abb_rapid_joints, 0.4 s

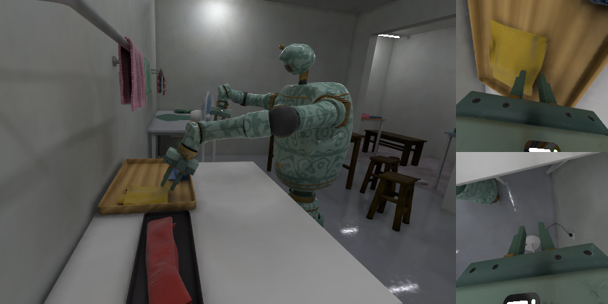R joints 95 74 -76 130 124 -109 0, 409 -298 153, 17 6 -98, 98 1 17, 26. L joints 97 34 -103 76 88 -67 -20, 673 225 45, 46 1 -89, -89 0 -46, 26. Torso joints 298. Base. Camera 661 1030 386, -23 -94 -26, -97 22 6
T_ROB_R: MoveAbsJ [94.6,73.5,-76.5,129.7,123.8,-108.6,0.2], vmax, fine, tool0;
T_ROB_R: g_MoveTo 26.2;
T_ROB_L: MoveAbsJ [96.7,33.5,-103.0,75.9,87.8,-67.0,-19.9], vmax, fine, tool0;
T_ROB_L: g_MoveTo 25.8;
Set_torso [297.8];
Set_base [0.0,0.0,0.0];

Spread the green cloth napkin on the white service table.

T_ROB_L: MoveAbsJ [101.0,38.4,-103.6,87.2,84.8,-69.6,-12.0], vmax, fine, tool0;
Set_base [0.0,-0.1,0.0];
